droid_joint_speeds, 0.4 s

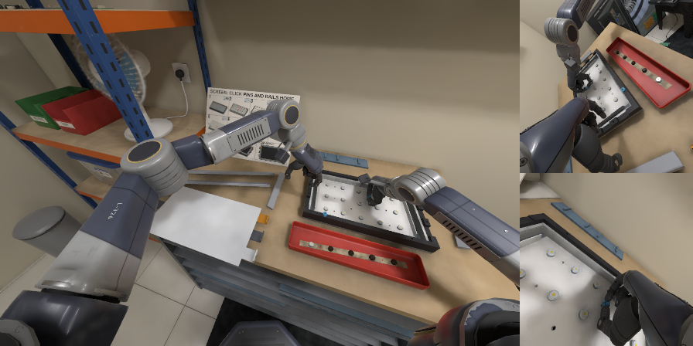R joints 82 78 -90 103 49 -63 48, 498 -411 20, 5 -2 -100, 93 -36 5, 2, tips 18 34 106, 19 58 107, 7 45 65, -10 41 59, -22 41 53. L joints -8 95 -83 51 105 -75 -53, 512 -153 112, 19 11 -98, 29 94 16, 47, tips 15 -4 123, 15 -89 124, 6 -44 74, -10 -40 66, -21 -39 59. Torso joints 495. Base. Camera 116 -5 515, 73 -2 -68, -3 -100 0

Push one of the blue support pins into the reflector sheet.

[0.00, -0.01, -0.01, 0.00, -0.01, 0.00, 0.00, 1.00, 0.000, 0.000, 0.000, 0.000, 0.000, 0.000, 0.000, 0.000, 0.000, 0.000, 0.000, 0.000, 0.000, 0.000, 0.000, 0.00, 0.00, 0.00, 0.00, 0.00, 0.00, 0.00, 0.51, 0.000, 0.000, 0.000, 0.000, 0.000, 0.000, 0.000, 0.000, 0.000, 0.000, 0.000, 0.000, 0.000, 0.000, 0.000, 0.000, 0.000, 0.000, 0.000]
